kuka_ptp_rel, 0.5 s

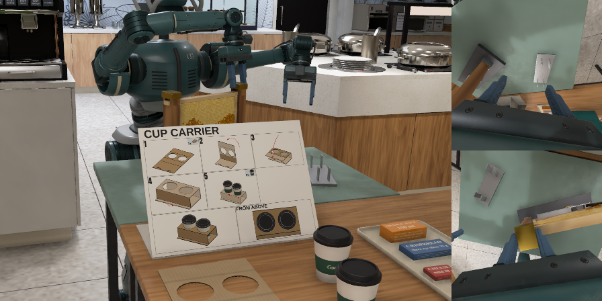R joints 122 1 -91 83 -70 90 70, 410 87 294, 21 4 -98, 22 -97 0, 36. L joints 135 80 -118 114 107 -77 -9, 426 325 224, 32 -29 -90, 67 74 0, 80. Torso joints 309. Base. Camera 1907 -880 572, -82 51 -27, 52 85 3

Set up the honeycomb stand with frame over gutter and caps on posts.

R: PTP_REL {A1 -0.44, A2 0.17, A3 -0.30, A4 0.67, A5 -0.38, A6 -0.51, A7 0.36}
R: GRIP(23.4)
L: PTP_REL {A1 -0.01, A2 -0.11, A3 0.01, A4 -0.13, A5 0.07, A6 -0.02, A7 -0.03}
